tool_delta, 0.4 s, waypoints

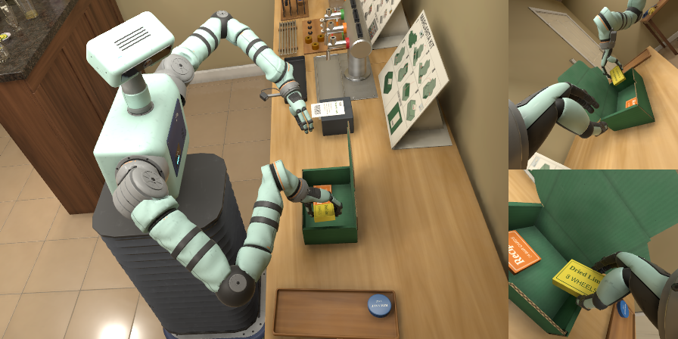R 10 1002 787, 4 100 -2, 100 -4 -1, 51, tips 13 12 105, 18 76 106, 3 77 105. L -11 945 1081, 19 90 -39, -37 43 82, 28, tips 13 -20 104, 18 -60 105, 3 -60 105. Base. Camera 1116, -13 71 70, 98 18 0

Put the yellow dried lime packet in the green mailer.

R541497559500500501485t501514498i499490500m500496500 L500500500500500501501t500500500i500500500m500499500 B500500500
